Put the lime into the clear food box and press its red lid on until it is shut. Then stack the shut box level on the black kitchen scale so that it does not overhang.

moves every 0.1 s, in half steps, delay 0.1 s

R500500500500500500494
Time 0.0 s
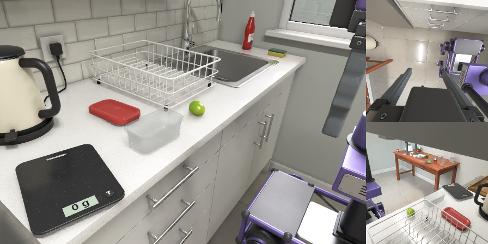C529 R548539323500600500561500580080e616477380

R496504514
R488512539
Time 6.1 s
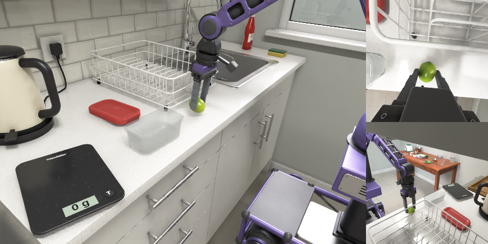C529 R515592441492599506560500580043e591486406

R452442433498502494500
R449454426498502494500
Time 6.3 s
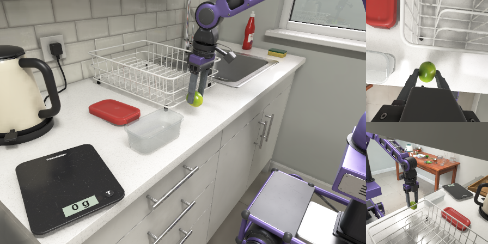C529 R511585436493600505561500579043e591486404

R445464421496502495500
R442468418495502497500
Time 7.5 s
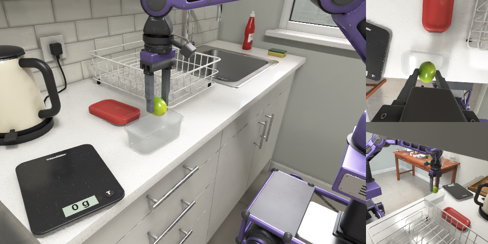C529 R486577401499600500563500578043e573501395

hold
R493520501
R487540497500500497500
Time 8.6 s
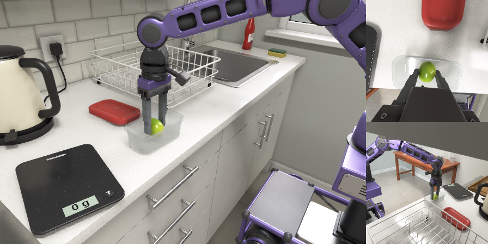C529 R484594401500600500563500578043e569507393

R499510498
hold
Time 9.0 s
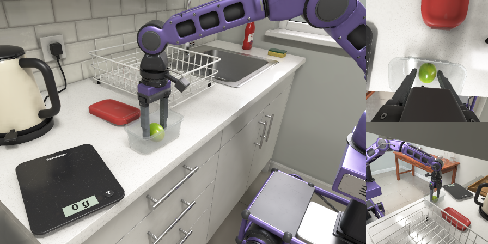C529 R484596401500600500563500578055e568508393

hold
R500478500
R500452500
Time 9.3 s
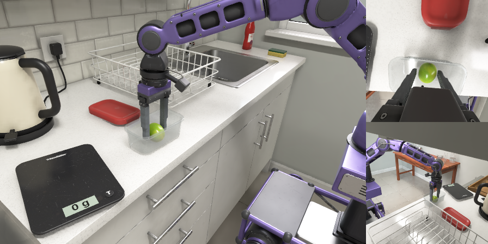C529 R484596401501600500563500578055e568508393

R501434502
R498432504501500502500
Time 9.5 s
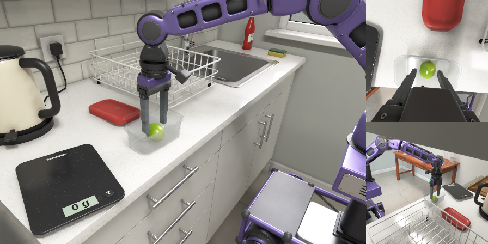C529 R484590401500600500563500578055e569507393

R483440517506500508500
R468458534511498514483
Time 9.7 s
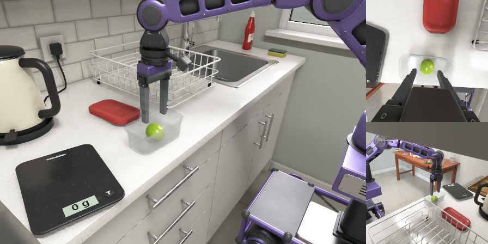C529 R483582402499600501563500578055e570505394

R453476550517498520500
R442486558519498526500
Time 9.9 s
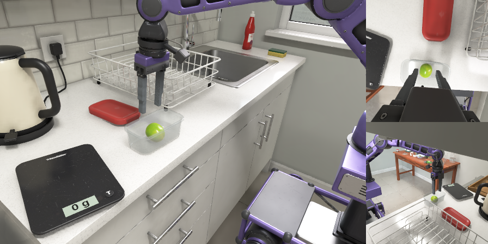C529 R479578406493600506562500578039e571504394

R439494561521496529500
R440500560521496529500
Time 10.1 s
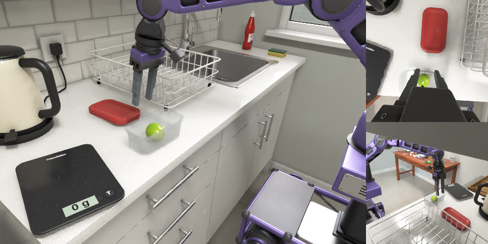C529 R473577413483598513562500579038e571504394

R441504557520498527500
R442510558520498527500
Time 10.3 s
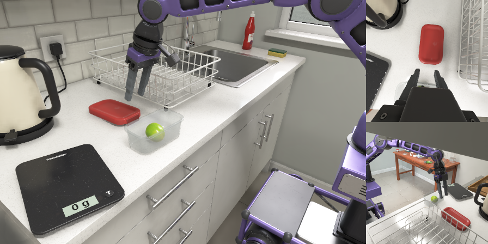C529 R466577419473594521560500580038e570505394

R450514552518498524500
R458518543514498520500
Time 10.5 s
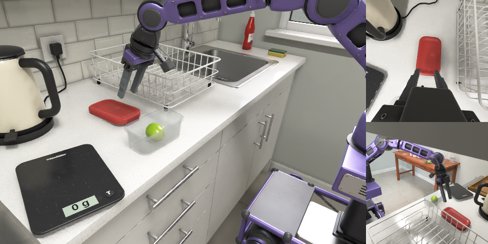C529 R461579425464589527560500580038e569506394

R470522530511498514500
R483520517508498509500
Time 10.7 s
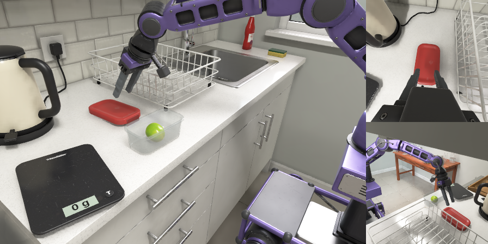C529 R456581430459586531559500580038e568508394

R494512505
hold
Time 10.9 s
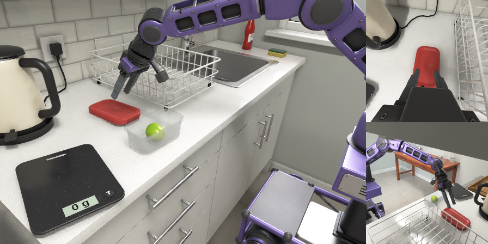C529 R455583431456584532559499581038e567509394

hold
hold
hold
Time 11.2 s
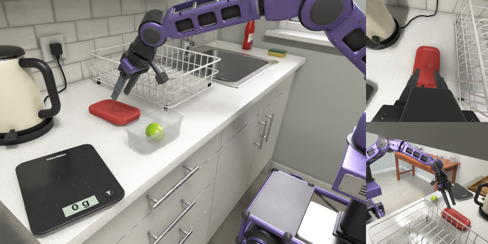C529 R455583431456584533559499581038e567509394

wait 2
R495522504500502503500
R492542509
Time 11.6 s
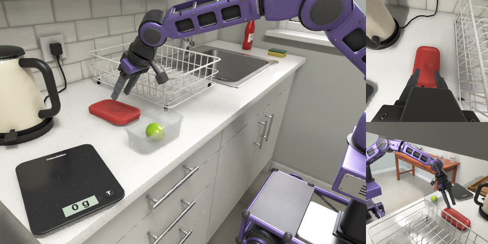C529 R455583431456583533559500581038e567509394

R494552508500502500500
R497544505
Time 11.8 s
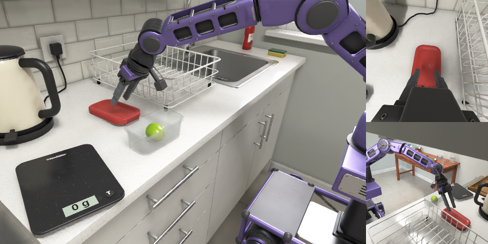C529 R454589432455583533560500580038e566511394

R497534500
R500524500
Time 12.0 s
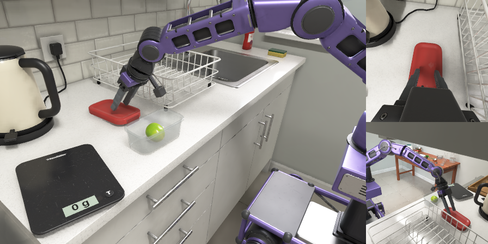C529 R454593433456583533560500580038e564513393

R502514499
R500508500500500500517
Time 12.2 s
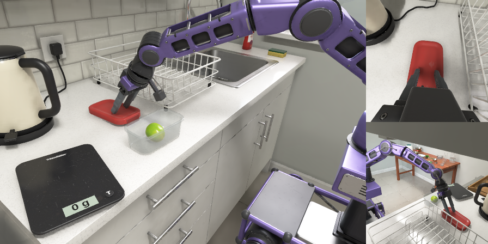C529 R454596433456583533560500580038e564514393

R500504500
hold
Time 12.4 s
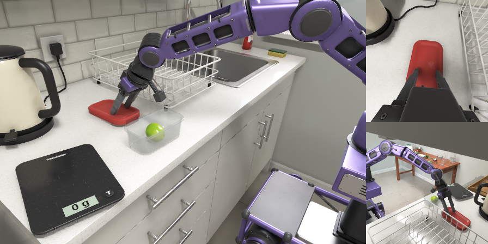C529 R454596433455583533560500580050e564515393

hold
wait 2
R500486500
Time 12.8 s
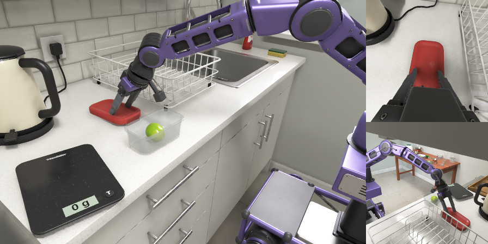C529 R454596433455583533560500580052e564515393

R502470499500496500500
R502460499501486502500
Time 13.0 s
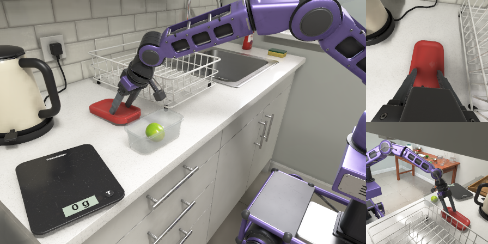C529 R454594432455583533560500580052e564514393

R503466497500474500500
R503468497500468500500
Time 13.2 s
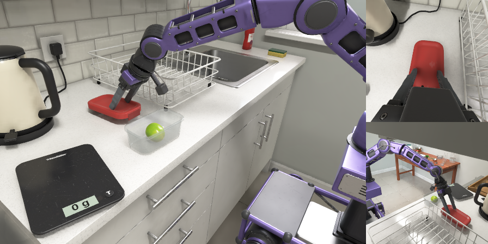C529 R454590432453583530554500584052e566511395

R506468498501464502500
R506468495501464502500
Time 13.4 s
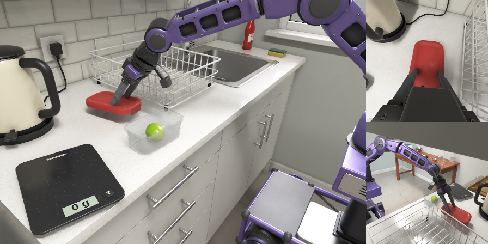C529 R454587432449583524543500590052e568507399

R505470496501464502500
R506472495498464501500
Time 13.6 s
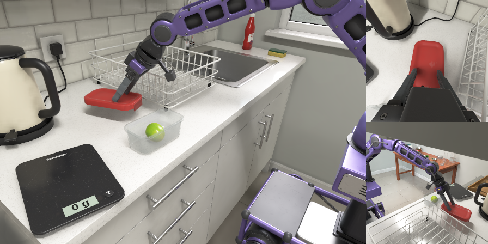C529 R455583431446582517530500595052e571504403

R506472495498464501500
R505472496501464502500
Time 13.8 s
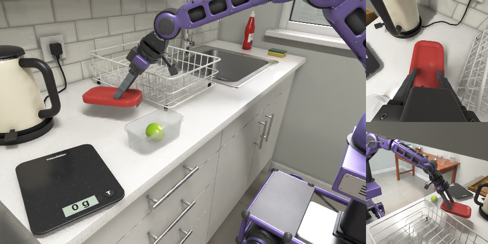C529 R456580431444582510517500599052e573501409

R505474493500464500500
R507474496498464501500
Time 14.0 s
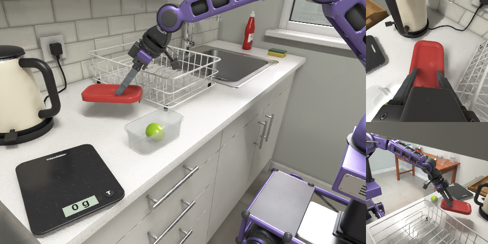C529 R456577430443582502504499600052e576500414

R507474496498464501500
R505474493500464503500
